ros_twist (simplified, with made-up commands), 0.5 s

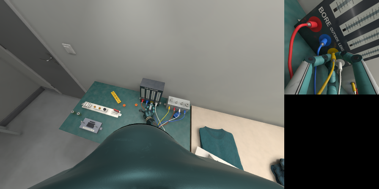R 524 -128 851, 93 -35 -12, -25 -83 50, 4, tips 0 -8 150, 16 9 150, -3 2 148. Base. Camera 100 -5 1685, 55 -4 -83, -7 -100 0

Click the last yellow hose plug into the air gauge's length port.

twist: {linear: {x: 0.018, y: -0.006, z: -0.007}, angular: {x: -0.02, y: -0.09, z: 0.01}}
gripper: {position: 0.026}
thumb: {thumb_x: 0.000, thumb_y: 0.008, thumb_z: -0.007}
index: {index_x: -0.009, index_y: -0.004, index_z: -0.010}
middle: {middle_x: 0.008, middle_y: -0.004, middle_z: -0.010}
cmd_vel: {linear: {x: 0.000, y: 0.000}, angular: {z: 0.000}}
